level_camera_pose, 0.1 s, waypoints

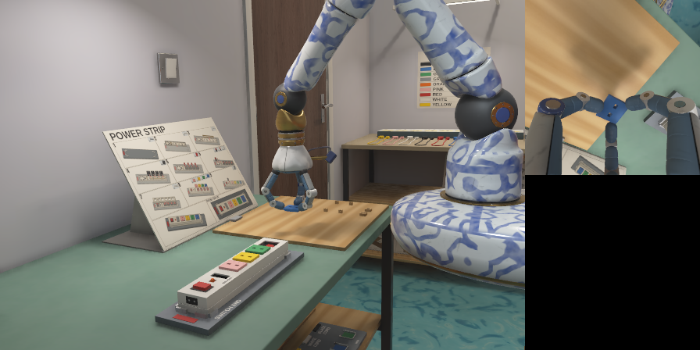R 61 278 1038, 1 100 -1, -42 0 -91, 37, tips 0 -22 132, 24 14 132, -26 13 133. Base. Camera 348, -1 19 98, 100 4 0
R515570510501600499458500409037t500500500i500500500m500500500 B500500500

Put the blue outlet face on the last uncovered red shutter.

R510570497501600498455499411022t500503498i492497497m508497496
